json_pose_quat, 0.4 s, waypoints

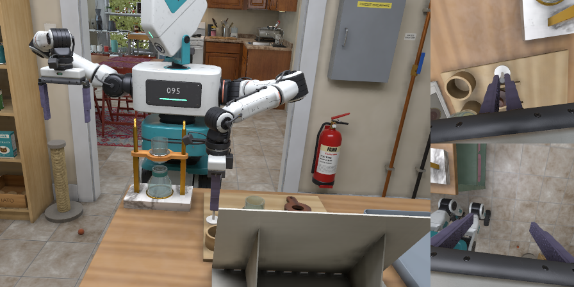R 279 -341 232, 0 0 -100, 0 -100 0, 128. L 504 185 70, 0 0 -100, -100 -5 0, 12. Base. Camera 1418 216 608, -93 -4 -36, -6 100 5
{"right": {"position": [0.279, -0.341, 0.232], "rotation": [0.000, 1.000, -0.001, 0.000], "gripper": 0.128}, "left": {"position": [0.504, 0.185, 0.070], "rotation": [0.001, -0.724, 0.689, 0.002], "gripper": 0.012}, "base": [0.000, 0.000, 0.000]}

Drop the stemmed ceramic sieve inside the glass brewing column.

{"left": {"position": [0.480, 0.130, 0.198], "rotation": [-0.004, -0.695, 0.719, 0.001], "gripper": 0.007}}
